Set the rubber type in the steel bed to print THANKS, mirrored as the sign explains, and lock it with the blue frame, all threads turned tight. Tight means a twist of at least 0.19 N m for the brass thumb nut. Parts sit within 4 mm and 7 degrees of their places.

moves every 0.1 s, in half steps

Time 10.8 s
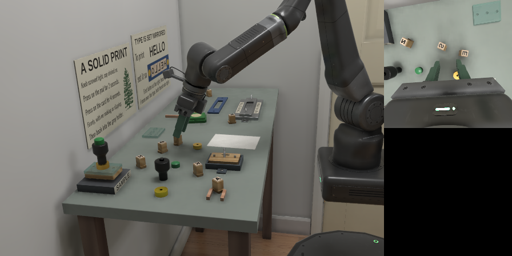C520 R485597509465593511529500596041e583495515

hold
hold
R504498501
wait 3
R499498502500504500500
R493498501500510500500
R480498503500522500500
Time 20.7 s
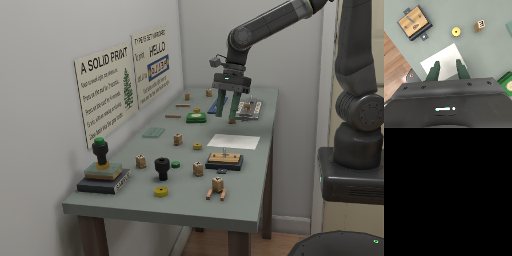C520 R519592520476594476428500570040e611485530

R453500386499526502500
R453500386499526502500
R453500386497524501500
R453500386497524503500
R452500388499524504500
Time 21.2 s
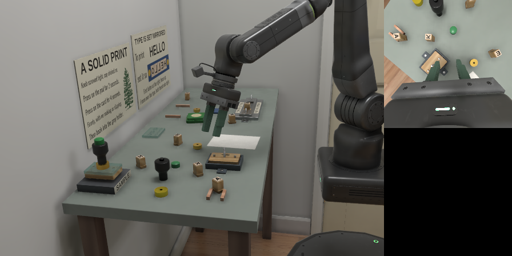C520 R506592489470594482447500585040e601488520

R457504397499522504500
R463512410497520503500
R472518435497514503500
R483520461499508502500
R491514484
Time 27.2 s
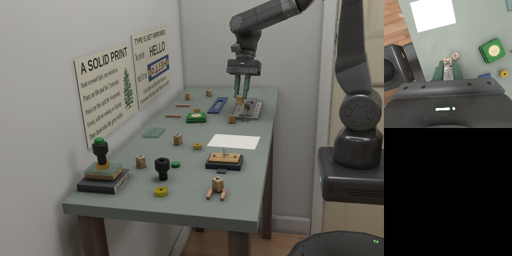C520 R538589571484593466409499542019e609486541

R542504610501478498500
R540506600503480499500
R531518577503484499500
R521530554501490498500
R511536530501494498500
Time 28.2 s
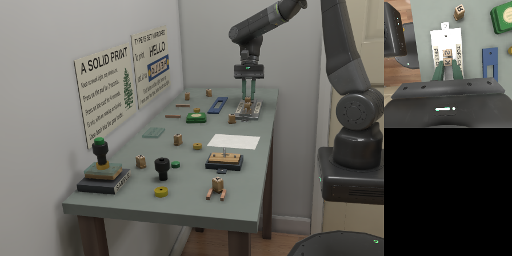C520 R548599597491593464403500526019e599491557

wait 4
R500498496
hold
hold
R501500498
hold
hold
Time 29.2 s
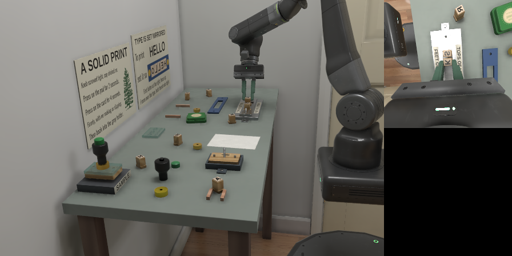C520 R548599596491593464403500526019e599491556

R501500498
R501504498
R501506496
R500508496
R500510496
R501510498
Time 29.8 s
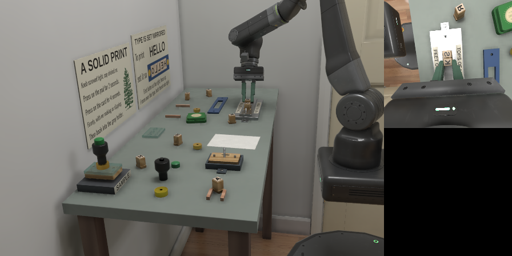C520 R548601596491593464403500526019e598491557

R501508498
R501508496
hold
R499502497502500501511
R499500497
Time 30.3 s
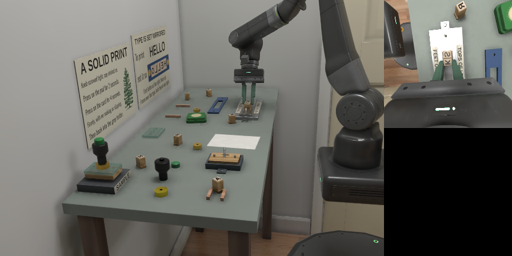C520 R548603595491593464403500526019e597491557

hold
hold
hold
hold
R501494498
R501486498
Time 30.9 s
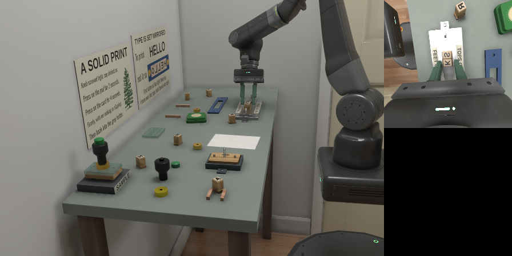C520 R547603595491593464403500526030e597491557

R500470496
R497456492500500500510
R485454479500504500500
R469462459500508500500
R452476438500510500500
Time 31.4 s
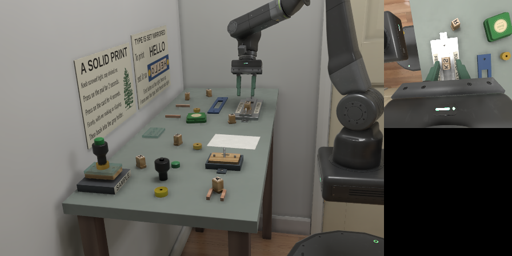C520 R544593590490593465404500529040e602489551

R437490421500512500500
R428498411500516500500
R423500407500518500500
R422500404500516500500
R422498404502516501500
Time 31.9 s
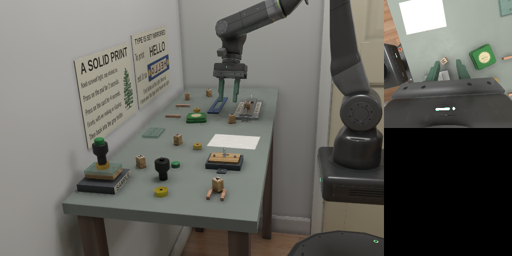C520 R524592566486593467409501542040e599488543

R424498405501518503500
R424500405499518502500
R421500406497516501500
R421500406499516502500
R422500404499518502500
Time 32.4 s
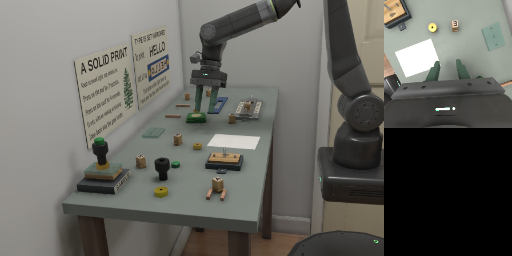C520 R502592540480594471417500556040e592490535

R422498404499518502500
R423500407499516502500
R423500407499516504500
R421498406497518503500
R421498406497518501500
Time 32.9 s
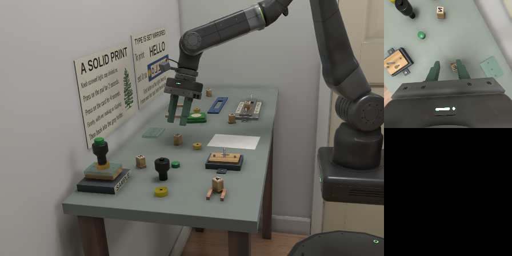C520 R483592516475593473426499567040e579495525

R423500407499516502500
R425500407499516504500
R432504417497516503500
R440510429497512503500
R456518448499508502500
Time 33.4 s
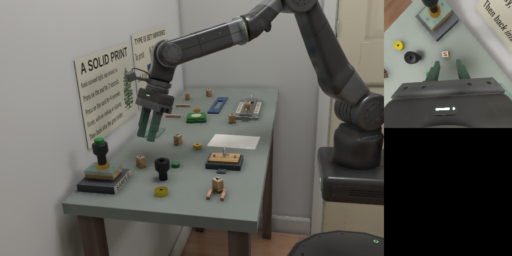C520 R461593489470592476438500579040e565505513

R474520468499506502500
R488514487
R499506497
R502502501
hold
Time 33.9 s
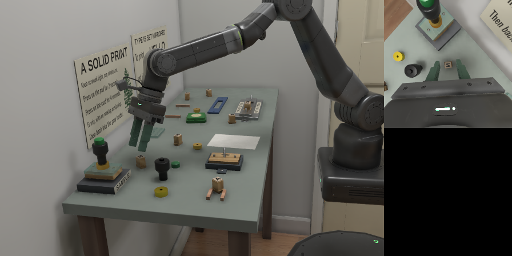C520 R457597484469592477440500580040e561509510

hold
hold
R503498503
R504498506
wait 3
R502500501
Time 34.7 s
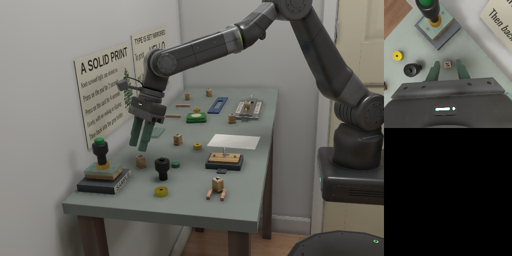C520 R457597485469592477440500580040e562509510

R502506501
R504518500500498500500
R504526500
R504530501
R504528501
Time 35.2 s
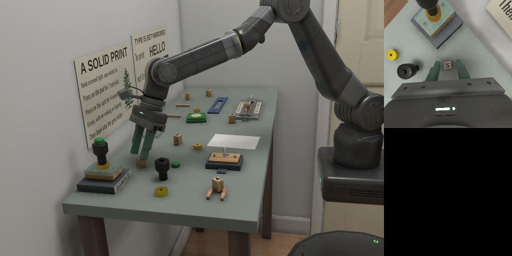C520 R458604484469592477439500580040e560510509

R502520501
R502510501
hold
hold
R502498501500498500476
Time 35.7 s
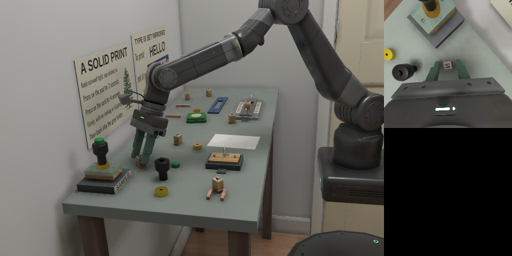C520 R458606484469592477439500579040e559511509

hold
hold
hold
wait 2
R502496501500500500496
hold
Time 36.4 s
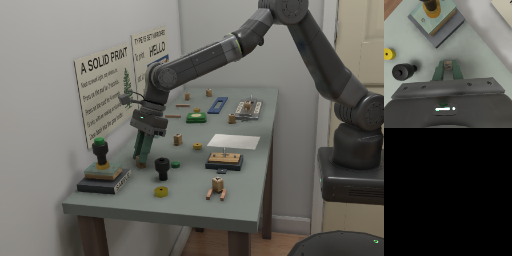C520 R458606484469592476439500579019e559511509

hold
hold
R501492503
R503484503
R507466505499504502500
R511448511499508502500
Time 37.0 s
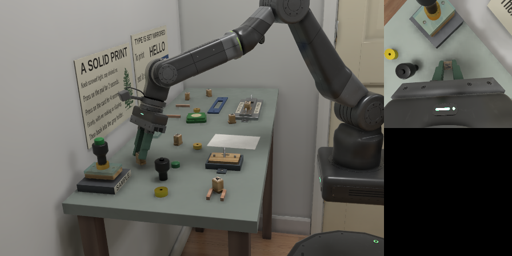C520 R458602485469592477440500580019e561509510

R523436529500516500500
R538440550500528500500
R556456570500542500500
R569474586500552500500
R574488594500556500500
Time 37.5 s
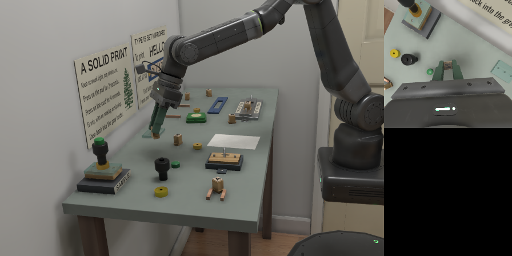C520 R470590500463592487468500595019e576498516

R577496598501558498500
R579500599501560498500
R579500599500560500500
R577500598500560500500
R577498598501560498500
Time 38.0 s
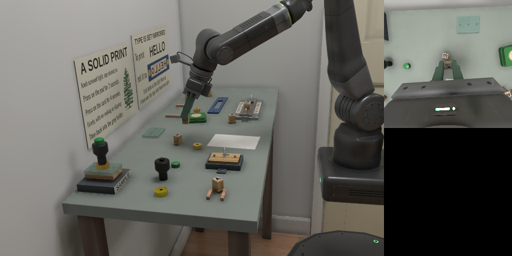C520 R491589527462592509524501597019e593490524

R579498599503560499500
R578500600502560501500
R576500600500560500500
R577500598501560498500
R577500598501558498500
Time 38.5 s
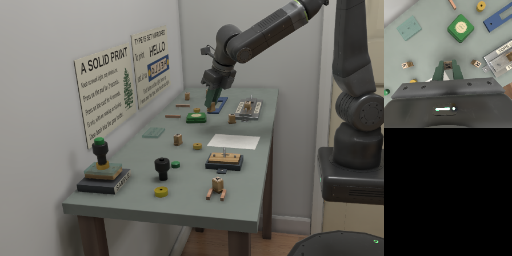C520 R510589552471592526569501573019e605486530

R577500598501558498500
R577498598501560498500
R577500598501560498500
R576500600503560499500
R576500600503560499500
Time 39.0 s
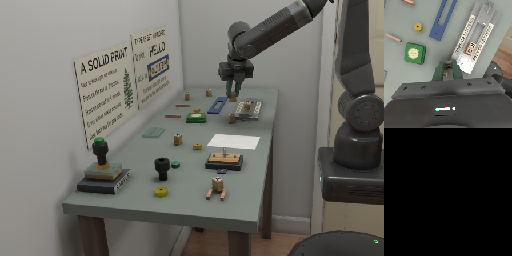C520 R533589581492592538598500519019e610485534

R573500592501556498500
R566506583501552498500
R549518565501540498500
R533528546500526500500
R518536525500514500500
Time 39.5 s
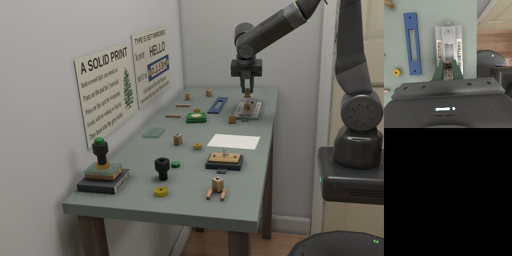C520 R549593601509592538597500477019e607486539

R508536507
R502526501
R500512500
R500504500500502500500
hold
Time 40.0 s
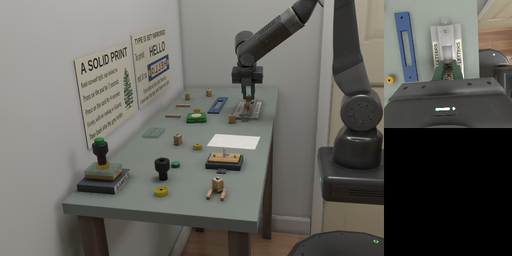C520 R549599603510592537597500475019e603487541

hold
hold
hold
R499500497
R500500496
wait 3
R501500498
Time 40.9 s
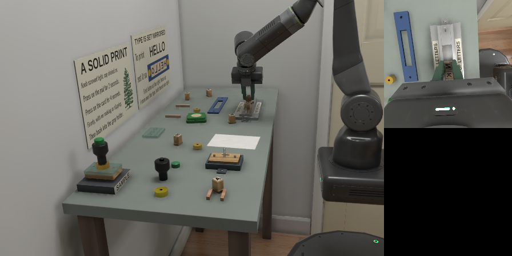C520 R549599602510592537597500474019e603487541

R500500496
R499500491
R498502488
R497504490
R500506496
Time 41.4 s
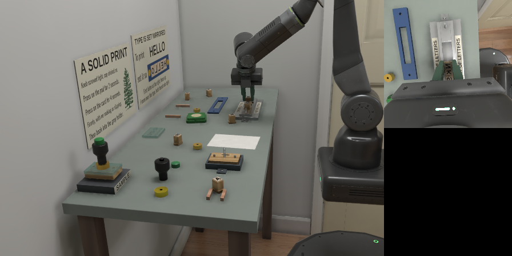C520 R549600600510592537597500474019e602487541

R501508498
R500510500
R500510500
R501508498
R501506498
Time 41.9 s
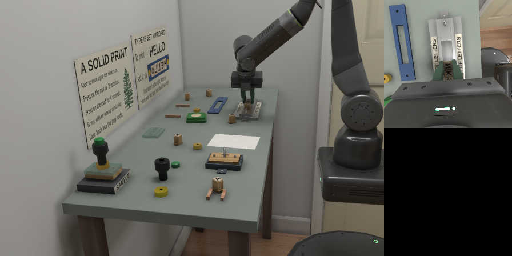C520 R549602600510592537597500474019e600488541

R501504498
R500502496500500500511
hold
hold
hold
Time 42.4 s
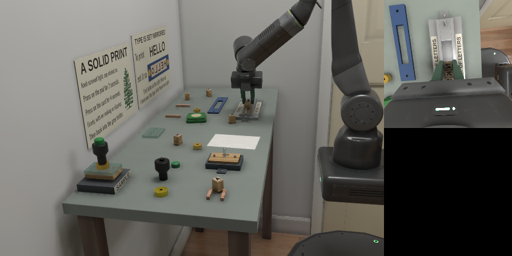C520 R549603600510592538597500474030e600488541

hold
hold
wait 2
R502494501
R502486501
R501472496499498502500
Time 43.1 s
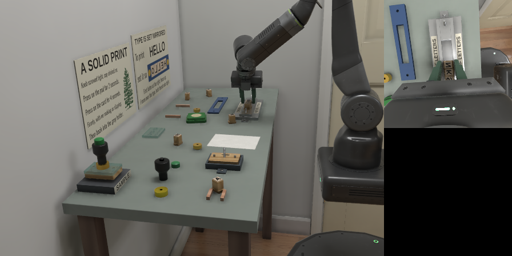C520 R549602600510592538597500474030e601488541

R499458491499496502510
R495458474497488501500
R489466452493478501500
R480480425488464502500
R475492402486454503500
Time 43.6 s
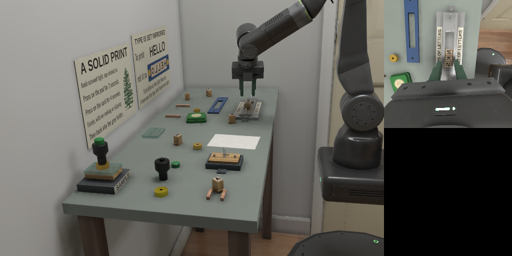C520 R546592589502594534600501492030e612485536

R474498388487446506500
R472500381488442508500
R471500379488442508500
R469500380492442510500
R469500380494440509500
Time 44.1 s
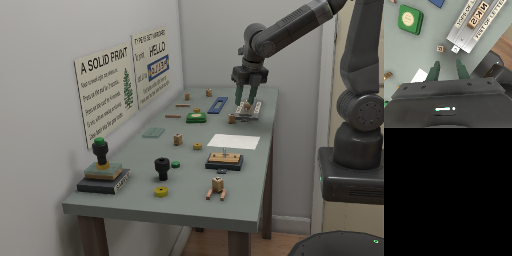C520 R538592557481596520590508544040e624484532

R469500378496440509500
R469502378498442510500
R470502380501442509500
R469500380501442507500
R469500378502442505500
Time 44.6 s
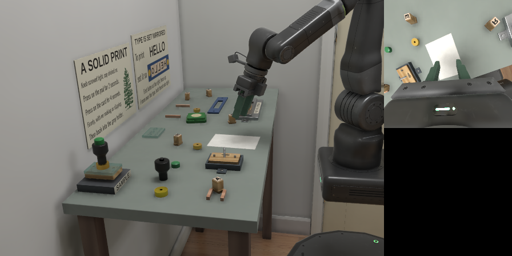C520 R530592524467594506552513584040e624484531

R469500378505444504500
R469500380505444504500
R467500379506444502500
R469500380506444502500
R469502380506442502500
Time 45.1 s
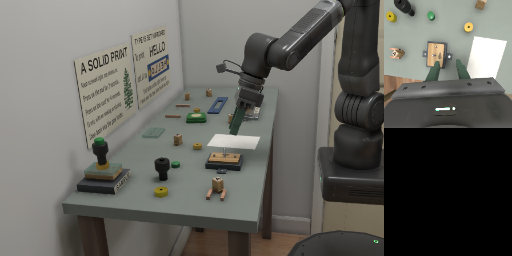C520 R523592494464593494506508599040e613485523

R469500380506442502500
R469500380506444502500
R470502380505444504500
R471506389503448503500
R473510405502456505500
